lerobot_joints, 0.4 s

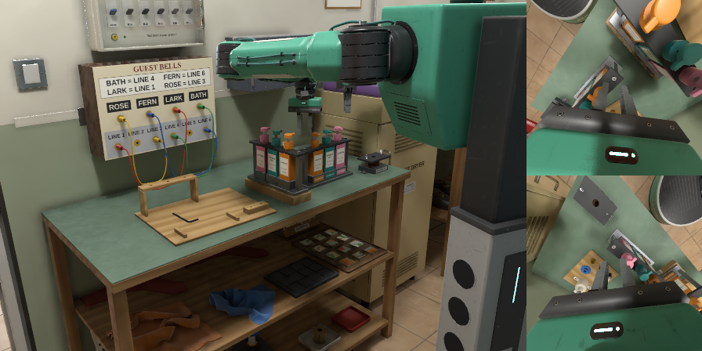R joints 78 19 -75 71 -104 96 160, 703 -94 258, -1 0 -100, -94 34 1, 22. L joints 86 29 -98 90 -94 80 -156, 627 117 207, 0 0 -100, 61 79 0, 22. Torso joints 751. Base. Camera -809 821 594, 88 -33 -32, -36 -93 -2
{"right_j1.pos": 77.7, "right_j2.pos": 19.3, "right_j3.pos": -75.2, "right_j4.pos": 71.5, "right_j5.pos": -104.2, "right_j6.pos": 96.4, "right_j7.pos": 159.9, "right_grip.pos": 20, "left_j1.pos": 86.0, "left_j2.pos": 29.0, "left_j3.pos": -98.0, "left_j4.pos": 89.6, "left_j5.pos": -93.6, "left_j6.pos": 79.9, "left_j7.pos": -156.2, "left_grip.pos": 20, "t1.pos": 751.2, "forward.pos": 0.0, "left.pos": 0.0, "turn_left.pos": 0.0}

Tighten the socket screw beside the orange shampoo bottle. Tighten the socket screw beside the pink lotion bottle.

{"right_j1.pos": 77.7, "right_j2.pos": 19.3, "right_j3.pos": -75.2, "right_j4.pos": 71.4, "right_j5.pos": -104.2, "right_j6.pos": 96.4, "right_j7.pos": 159.9, "right_grip.pos": 20, "left_j1.pos": 89.7, "left_j2.pos": 29.6, "left_j3.pos": -95.6, "left_j4.pos": 90.9, "left_j5.pos": -90.5, "left_j6.pos": 84.1, "left_j7.pos": -156.5, "left_grip.pos": 20, "t1.pos": 751.0, "forward.pos": 0.0, "left.pos": 0.1, "turn_left.pos": 0.0}
